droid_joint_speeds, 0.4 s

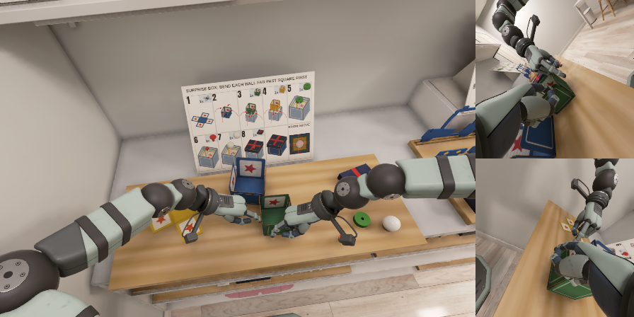R joints 113 35 61 121 28 -9 -67, 377 -9 81, -22 7 -97, 34 94 0, 0, tips 28 65 80, 24 92 102, 5 33 54, -8 32 49. L joints 118 51 49 110 21 -31 -108, 436 124 86, 0 -18 -98, 0 98 -18, 0, tips 28 -66 79, 24 -92 102, 5 -34 54, -9 -31 49. Torso joints 687. Base. Camera 165 133 715, 61 -4 -79, -12 -99 -5

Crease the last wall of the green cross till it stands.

[0.00, -0.01, 0.00, 0.00, 0.00, 0.01, 0.00, 1.00, 0.000, 0.000, 0.000, 0.000, 0.000, 0.000, 0.000, 0.000, 0.000, 0.000, 0.000, 0.000, -0.08, -0.45, 0.08, -0.05, 0.17, 0.30, 0.21, 1.00, 0.000, 0.000, 0.000, 0.000, 0.000, 0.000, 0.000, 0.000, 0.000, 0.000, 0.000, 0.000, 0.002, 0.000, 0.000, 0.000]
